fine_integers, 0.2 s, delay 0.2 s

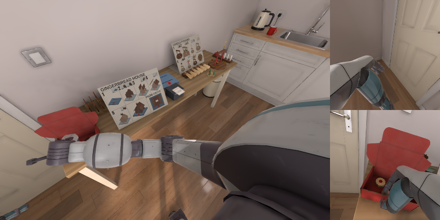R 648 210 849, 9 26 -96, 96 -28 1, 12, tips 21 36 153, 23 80 155, 9 55 93. L 482 462 898, 53 -12 -84, -13 -99 5, 119, tips 21 14 152, 30 -130 154, 6 -130 154. Base. Camera 136 -46 1507, 53 -38 -76, -58 -81 0
64834,21030,84852,-23732,-17821,-3350,1161,2117,3559,15307,2344,8048,15489,888,5470,9314,48204,46208,89761,29261,-1745,8509,11900,2141,1354,15193,2991,-12964,15358,579,-13016,15447,0,0,0

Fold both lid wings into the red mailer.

64307,17729,84806,-22881,-19581,-2110,1174,2095,3587,15320,2318,7997,15534,887,5474,9328,48203,46219,89729,29269,-1740,8498,11900,2134,1348,15195,2994,-12955,15362,578,-13005,15450,2,-8,0
